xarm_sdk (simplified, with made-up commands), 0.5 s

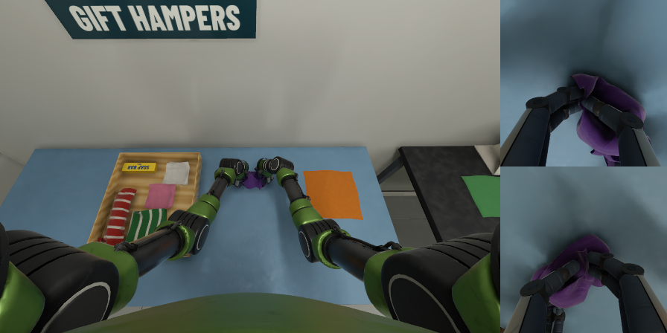R 578 -65 34, 6 5 -100, -69 -72 -8, 10, tips 0 -14 145, 12 13 147, -12 13 147. L 562 53 14, -8 6 -99, 82 -56 -10, 0, tips 0 6 142, 12 -7 144, -12 -8 144. Base. Head 0 60. Camera 100 0 989, 49 0 -87, 0 -100 0
right.set_servo_cartesian([578.3, -65.4, 33.9, -175.5, -0.2, -43.6])
right.set_gripper_position(70)
right.move_thumb(0.0, -14.4, 145.5)
right.move_index(11.5, 12.9, 146.8)
right.move_middle(-11.5, 13.2, 146.8)
left.set_servo_cartesian([561.6, 52.9, 13.8, -174.3, -0.2, 55.4])
left.set_gripper_position(0)
left.move_thumb(0.0, 5.8, 141.7)
left.move_index(11.5, -7.2, 144.3)
left.move_middle(-11.5, -7.9, 144.4)
base.move(0.0, 0.0, 0.0)
head.move(0.0, 60.3)

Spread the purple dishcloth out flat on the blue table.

right.set_servo_cartesian([580.4, -62.9, 33.0, -175.2, -0.2, -43.6])
right.set_gripper_position(21)
right.move_thumb(0.0, -9.9, 144.5)
right.move_index(11.5, 9.3, 146.0)
right.move_middle(-11.5, 9.1, 145.9)
left.set_servo_cartesian([561.5, 52.8, 12.9, -174.2, -0.2, 55.4])
left.move_thumb(0.0, 1.3, 139.8)
left.move_index(11.5, -2.2, 142.3)
left.move_middle(-11.5, -2.9, 142.3)
base.move(-0.1, -0.1, 0.0)
head.move(-0.1, 60.2)
